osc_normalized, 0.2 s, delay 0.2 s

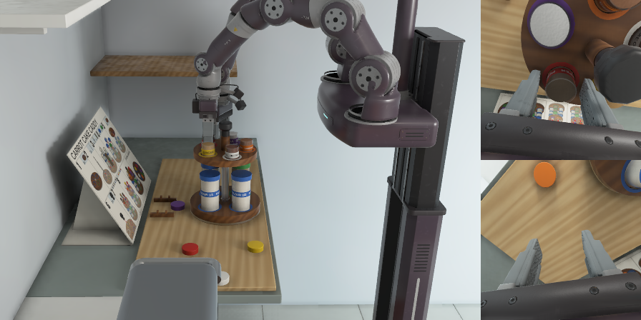R 443 -218 162, 1 0 -100, 49 87 0, 56. L 474 -41 228, 1 1 -100, 2 100 1, 56. Base. Camera 436 1548 798, -3 -93 -37, -100 3 1

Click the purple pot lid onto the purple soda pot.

[0.099, 0.099, 0.003, 0.002, 0.001, -0.149, -0.20, 0.038, 0.169, 0.154, 0.000, 0.000, 0.000, -0.20, 0.000, 0.000, 0.000]
